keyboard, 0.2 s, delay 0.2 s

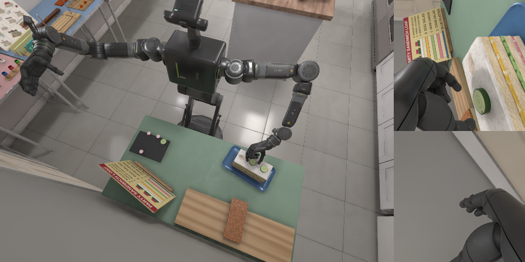R -560 518 445, 66 18 -73, -73 -5 -68, 96, tips 15 -12 123, 21 106 124, 4 106 125, -13 107 122, -28 104 102. L 290 1011 284, -16 71 -69, 97 0 -23, 30, tips 15 -16 124, 15 -78 125, 7 -43 74, -10 -40 66, -22 -40 59. Base. Camera 1993, -2 91 42, 100 2 0

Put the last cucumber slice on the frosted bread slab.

L> a45 r3 w15 e5
